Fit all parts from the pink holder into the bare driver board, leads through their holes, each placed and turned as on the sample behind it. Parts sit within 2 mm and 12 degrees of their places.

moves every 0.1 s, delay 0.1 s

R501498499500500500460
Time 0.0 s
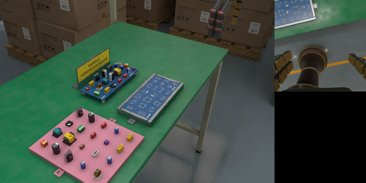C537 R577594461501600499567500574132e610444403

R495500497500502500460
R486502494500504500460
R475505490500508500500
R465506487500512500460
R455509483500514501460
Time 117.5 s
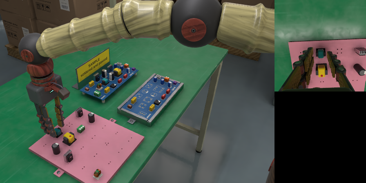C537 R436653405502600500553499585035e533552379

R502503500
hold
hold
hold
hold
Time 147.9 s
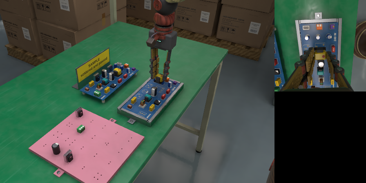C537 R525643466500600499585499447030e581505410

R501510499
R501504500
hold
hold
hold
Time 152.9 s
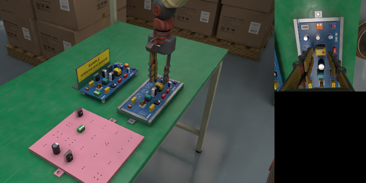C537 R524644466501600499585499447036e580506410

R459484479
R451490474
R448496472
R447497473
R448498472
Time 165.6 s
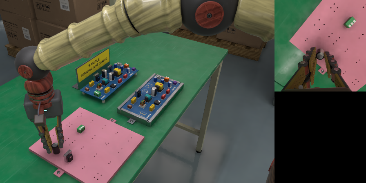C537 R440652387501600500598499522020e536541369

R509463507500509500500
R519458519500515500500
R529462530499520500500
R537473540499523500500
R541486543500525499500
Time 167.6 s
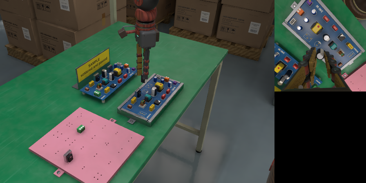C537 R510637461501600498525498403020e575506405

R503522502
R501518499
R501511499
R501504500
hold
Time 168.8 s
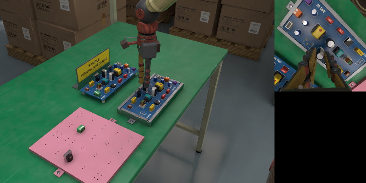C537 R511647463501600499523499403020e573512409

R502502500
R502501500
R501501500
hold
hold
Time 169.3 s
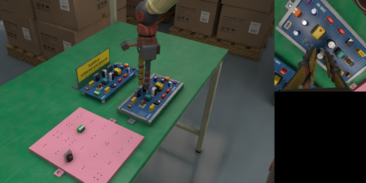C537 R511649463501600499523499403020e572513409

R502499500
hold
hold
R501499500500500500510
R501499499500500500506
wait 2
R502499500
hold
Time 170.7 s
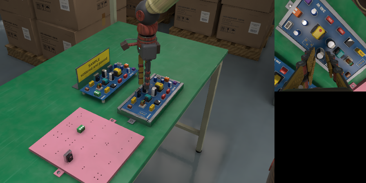C537 R511648462501600499523499403026e573512409

R490478484500496500500
R480479470500493500500
R471484457500490500500
R466493449500488500500
R464496448500487500500
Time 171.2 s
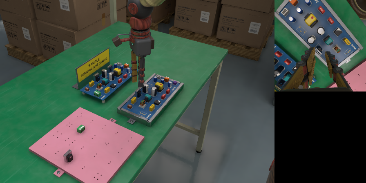C537 R503639451501600500532499405026e571507401

R464498448499486500500
R465498448499485500500
R465498448499485501500
R465498448499486501500
R465498448500486501500
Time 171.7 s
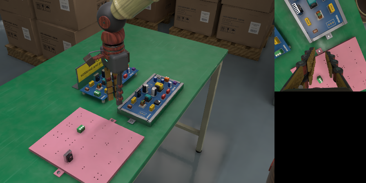C537 R483639424502600500555499417026e561509387

R465498448500485501500
R465499447499485501500
R465500448499486500500
R467502451500487500500
R470507456500488501500
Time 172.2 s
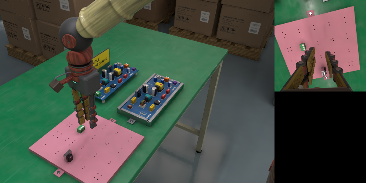C537 R464639396502600500575499434026e550515373

R477512465499490501500
R485518476499493501500
R492518487499496501500
R498513496
R501505500
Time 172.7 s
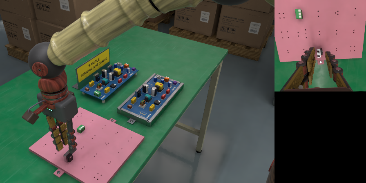C537 R452647380502600500585499447026e542526365

hold
hold
R501505500
R501512500
R502513500
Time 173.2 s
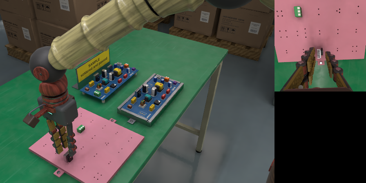C537 R452649380501600500585499447026e542527366

R502508500500500500485
R502503500
R502500500
hold
hold
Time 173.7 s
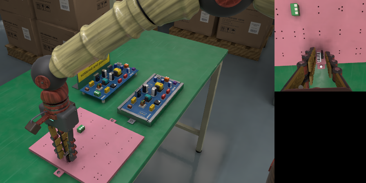C537 R452654380502600500585499447021e540530366

hold
R502497500
R502493500
R502486500500498501500
R504473503500491501500
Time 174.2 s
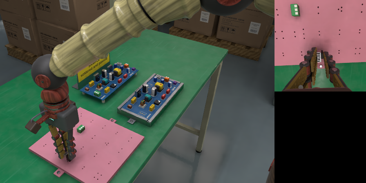C537 R452653380501600500585499447015e541530366

R508462509500482500500
R517457524500471499500
R527462539501461499500
R534475549500454499500
R537487553500450499500
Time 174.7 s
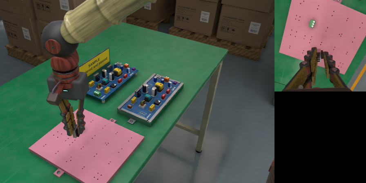C537 R460636391500600501600500493015e549516370

R538495555501449499500
R538498555501448499500
R538498554501448499500
R539498554501448499500
R539498554500448500500
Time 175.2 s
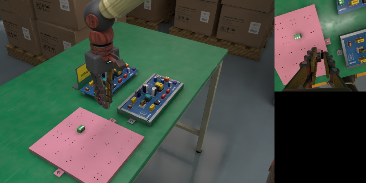C537 R479634420501600500565499576015e560508383

R539498554500448500500
R538498555501448500500
R538498555501447499500
R538499554501447499500
R537500553500449499500
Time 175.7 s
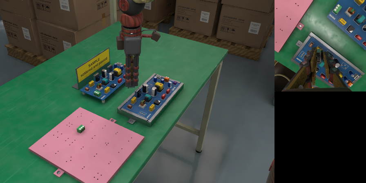C537 R499634448500600499476501597015e570505397

R535503550500453500500
R531506544500459500500
R524512533501470500500
R516517522501480500500
R508521510501490500500
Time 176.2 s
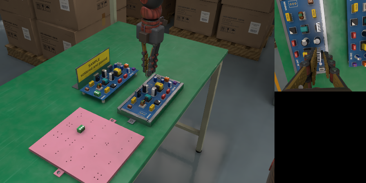C537 R515639471501600498418501558015e577509411

R503522502
R501519499
R501512499
hold
hold
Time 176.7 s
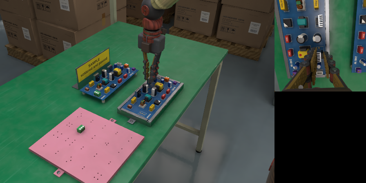C537 R516649473501600499415501553015e575515414

hold
hold
R501499500
R501501500
R502503500
R501503499
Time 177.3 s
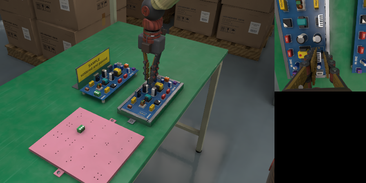C537 R516649473501600499415501553015e575515414

R501502499
R500501499
R501501500
R501501500
R501501500
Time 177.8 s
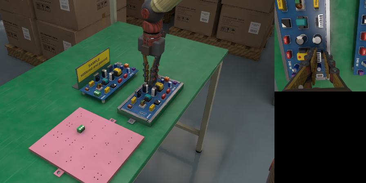C537 R516651472501600499415501553015e574516415

hold
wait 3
R502499500500500500510
R502499500500500500506
hold
hold
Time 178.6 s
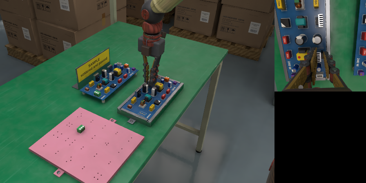C537 R516651472501600499415501553015e574516415

hold
hold
R501496499
R501493499
R501487500
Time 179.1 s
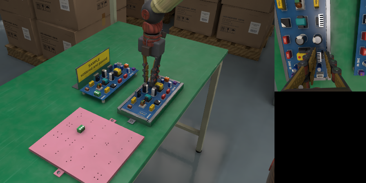C537 R516651472501600499415501553021e574516415

R501482500
R496478495500500500503
R487476485
R475479473
R465485462
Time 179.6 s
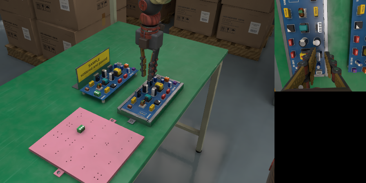C537 R512642469501600499415501553022e575511411

R459492454
R456496453
R457498454
R457498454
R458498454
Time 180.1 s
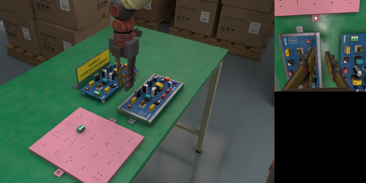C537 R489639445502600500415501553024e565512399

R457498454500499501500
R457499454
R457501454500500501500
R461507457
R465513462
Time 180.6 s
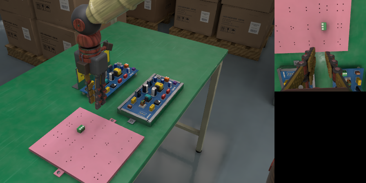C537 R466640421501600500415501553024e552519387

R475520471
R485524483
R495522493
R500515499
R502506500
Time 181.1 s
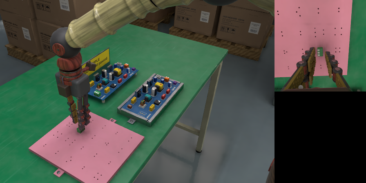C537 R455651410501600500415501553024e543531381

hold
hold
R501498500
hold
hold
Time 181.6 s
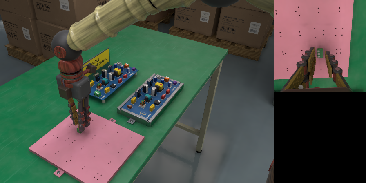C537 R455652410501600500415501553025e543532382

R502502500
R502507499
R502509499
R501506500500500500487
hold
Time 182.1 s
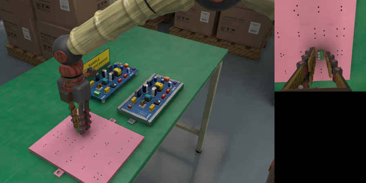C537 R455656410501600500415501553024e542534382

hold
hold
hold
hold
hold
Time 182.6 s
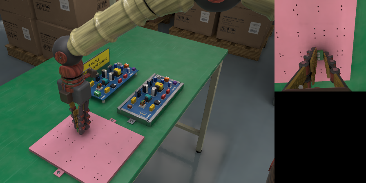C537 R456656410501600500415501553016e542534382

hold
hold
R501493500
R502487500500501500500
R508475502500508500500
R517466505500517500500
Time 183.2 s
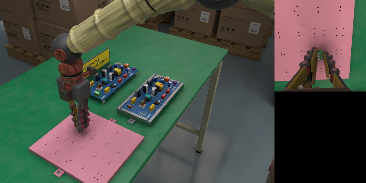C537 R456653410501600500416501554015e543533382

R532465511500529500500
R548473517500538500500
R557485521499544499500
R559492521499548499500
R559498521499550499500
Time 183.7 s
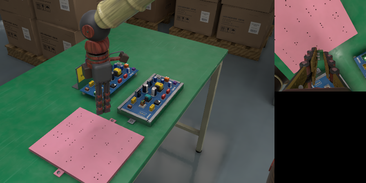C537 R477641418500600500464500593015e556513384

R558501521500549499500
R554505519500545499500
R548509516500539499500
R535515512500529499500
R522518508500519499500
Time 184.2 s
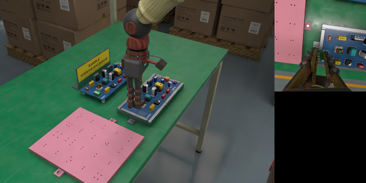C537 R504644427500600499542501591015e570503389

R511516504500509499500
R504510501
hold
hold
hold
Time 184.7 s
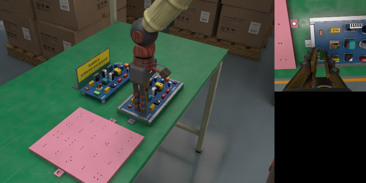C537 R508651429501600499553500585015e570505392

hold
R501499500
R502501500500500501500
R502502500
R502502501
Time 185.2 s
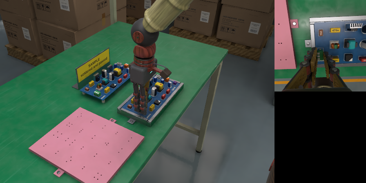C537 R508651429500600499553501585015e570505392

R501502501
R501502501
R501501500
R501501500
R501501500
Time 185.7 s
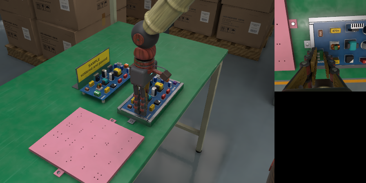C537 R508653429500600499553501585015e569507393

hold
hold
R502499500500500500510
R502499500500500500506
hold
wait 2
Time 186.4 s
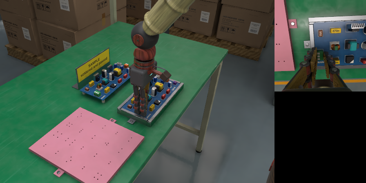C537 R508653429501600499553500585017e569507393

hold
R501495500
R501489500
R501479500
R501469500
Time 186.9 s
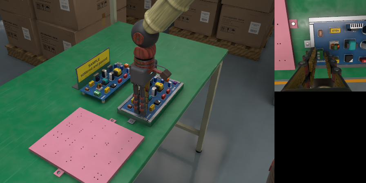C537 R508651429501600499553500585021e570506392

R504459501500500500540
R508450503500500500540
R517445510500500500540
R531445518500500500540
R543450525500500500540
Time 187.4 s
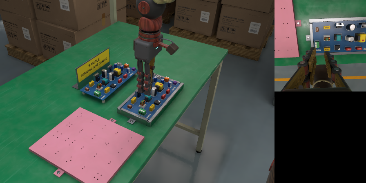C537 R513628431500600500553500585022e580493388

R551456530500500499540
R550467529500500499540
R541477523500500499540
R527486515500500499540
R513494507500500499540
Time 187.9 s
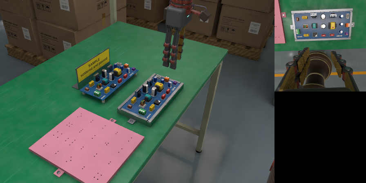C537 R535610444499600500553501585059e599481387

R504498502500500499540
R501499499500500499540
R501498499500500499540
R502498500500500500540
R501498500500500500532
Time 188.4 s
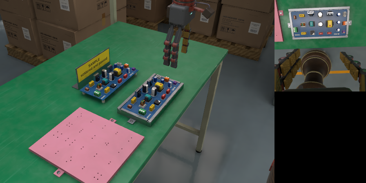C537 R537610445501600499553500585104e600480387

hold
R501499500
hold
hold
hold
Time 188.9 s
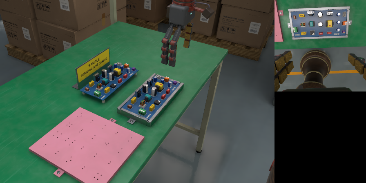C537 R537610445501600499553500585131e600480387

hold
hold
hold
hold
hold
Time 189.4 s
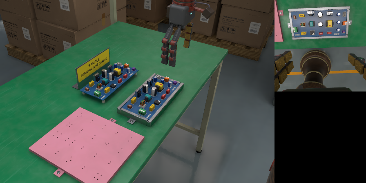C537 R537610445501600499553500585131e600480387

hold
hold
hold
hold
hold
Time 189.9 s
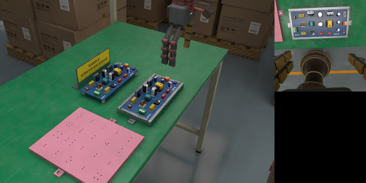C537 R537610445501600499553500585131e600480387

done
